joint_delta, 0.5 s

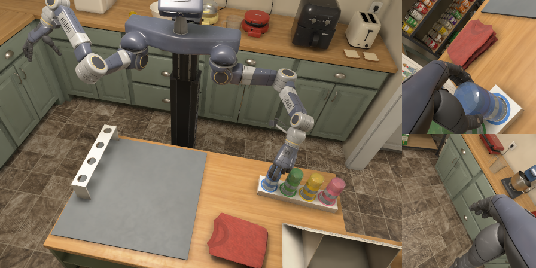R joints 17 113 50 95 -83 -109 -57, 254 -548 405, 0 0 -100, 58 -82 0, 96, tips 15 -12 123, 21 106 124, 4 106 125, -13 107 122, -28 104 102. L joints 92 86 -85 78 107 -63 -39, 448 507 146, 1 1 -100, -94 34 -1, 49, tips 15 -14 124, 25 -78 125, 6 -78 125, -10 -43 56, -22 -42 51. Torso joints 608. Base. Camera 1207 254 1113, -68 -7 -73, -17 98 7

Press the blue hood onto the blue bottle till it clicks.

R501498502505501501495500 L502502505500506486489509t500505500i500496501m500496500r500500500l501501501 T503 B500500500
